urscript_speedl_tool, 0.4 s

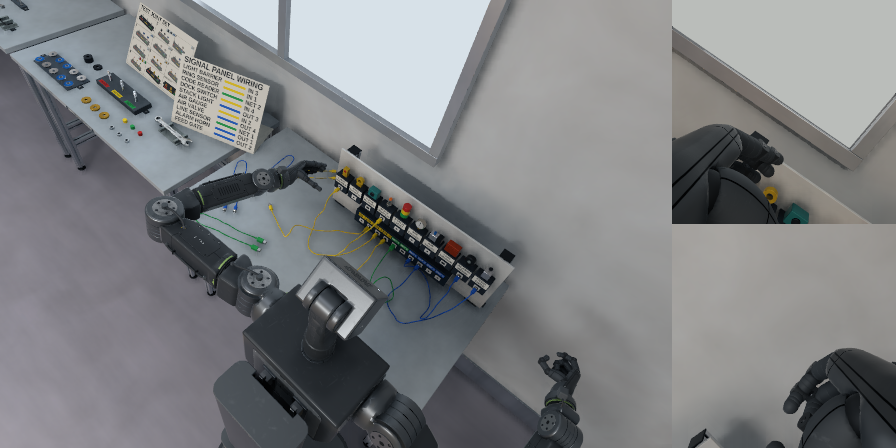R 675 1002 399, -21 26 94, 98 0 22, 14, tips 14 21 90, 15 58 92, 5 36 63, -8 34 55, -18 33 50. L 81 1004 939, 96 26 -12, -13 0 -99, 81, tips 13 10 103, 17 -89 104, 3 -87 105, -11 -89 102, -24 -88 86. Base. Camera 1390, 10 79 60, 99 -13 0

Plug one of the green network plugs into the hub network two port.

speedl(in_tool([0.000, 0.000, -0.001, 0.00, 0.00, 0.00]), a=5) # right
rq_move(211) # right
set_thumb([0.000, 0.000, 0.000]) # right
set_index([0.000, 0.000, 0.000]) # right
set_middle([0.000, 0.000, 0.000]) # right
set_ring([0.000, 0.000, 0.000]) # right
set_little([0.000, 0.000, 0.000]) # right
speedl(in_tool([0.000, 0.000, 0.000, 0.00, 0.00, 0.00]), a=5) # left
rq_move(64) # left
set_thumb([0.000, 0.000, 0.000]) # left
set_index([-0.008, 0.000, 0.000]) # left
set_middle([0.003, 0.096, -0.101]) # left
set_ring([0.004, 0.122, -0.116]) # left
set_little([0.016, 0.134, -0.081]) # left
set_base([0.000, 0.000, 0.000])
